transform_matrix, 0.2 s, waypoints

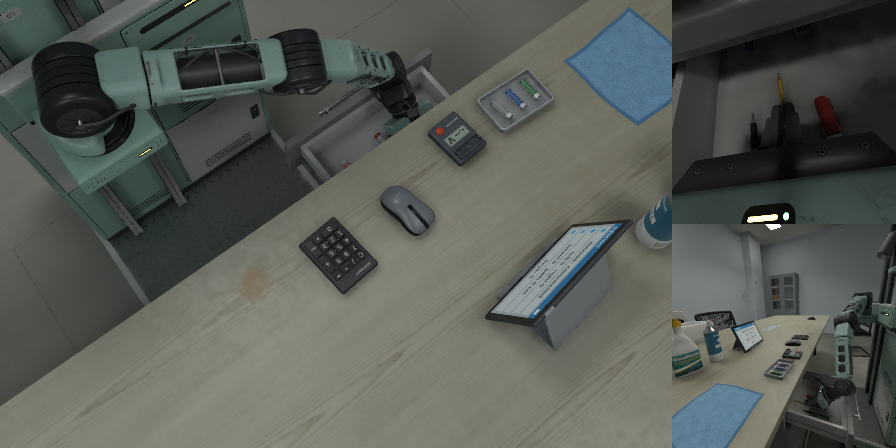R 501 455 506, 77 0 -64, 0 -100 0, 6. Camera 987 -129 2029, -30 19 -94, 60 80 -2
matrix: 0.636 -0.002 0.772 0.501 -0.005 -1.000 0.002 0.455 0.772 -0.005 -0.636 0.506; gripper: 0.006

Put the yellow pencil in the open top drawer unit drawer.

matrix: 0.636 -0.002 0.771 0.500 -0.004 -1.000 0.001 0.455 0.771 -0.004 -0.636 0.504; gripper: 0.024
